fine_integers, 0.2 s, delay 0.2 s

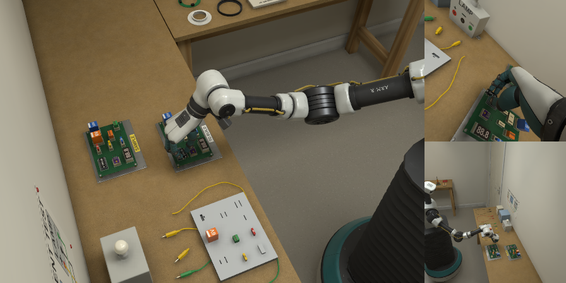R 606 -523 76, 1 -1 -100, 100 -9 1, 9, tips 15 34 124, 24 58 125, 7 57 125, -10 42 57, -22 42 51. Base. Camera 953 172 1140, -33 -51 -80, -84 55 -1
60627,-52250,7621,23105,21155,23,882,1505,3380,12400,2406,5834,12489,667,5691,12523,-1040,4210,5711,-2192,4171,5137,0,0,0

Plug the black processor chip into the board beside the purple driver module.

59943,-55859,3733,24262,19780,-135,0,1590,4193,12153,2338,5475,12366,565,5207,12291,-1059,4234,5713,-2158,4173,5124,-4,-13,2
